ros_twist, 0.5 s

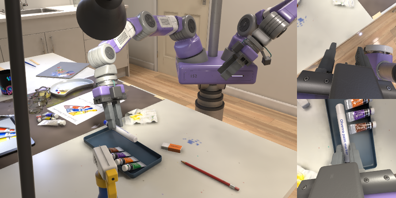R 667 -425 59, 46 21 -87, 69 -69 20, 16. L 470 -53 160, 0 -67 -74, -100 0 0, 45. Camera 1417 -285 489, -91 -4 -41, -4 100 -2

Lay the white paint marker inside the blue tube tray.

right_twist: {linear: {x: -0.004, y: -0.001, z: -0.048}, angular: {x: -0.01, y: -0.02, z: 0.00}}
right_gripper: {position: 0.012}
left_twist: {linear: {x: 0.000, y: 0.000, z: 0.000}, angular: {x: 0.00, y: 0.00, z: 0.00}}
left_gripper: {position: 0.045}
